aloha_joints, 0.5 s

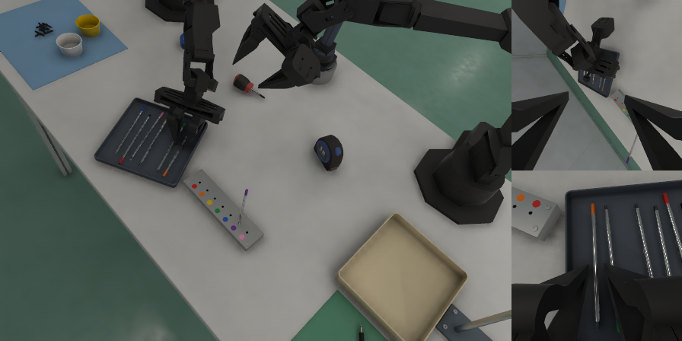R joints 51 31 92 -25 36 -132, 440 -82 16, 44 16 -88, 34 -94 0, 18. L joints 60 11 81 -8 50 93, 352 14 235, 40 -47 -79, -37 70 -61, 66. Camera 785 295 713, -48 -25 -84, -63 77 14
[1.042, 0.199, 1.421, -0.141, 0.868, 1.623, 1.00, 0.887, 0.536, 1.597, -0.428, 0.620, -2.298, 0.28]

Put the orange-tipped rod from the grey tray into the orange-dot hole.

[1.042, 0.199, 1.421, -0.141, 0.868, 1.623, 1.00, 0.889, 0.537, 1.597, -0.435, 0.618, -2.298, 0.00]
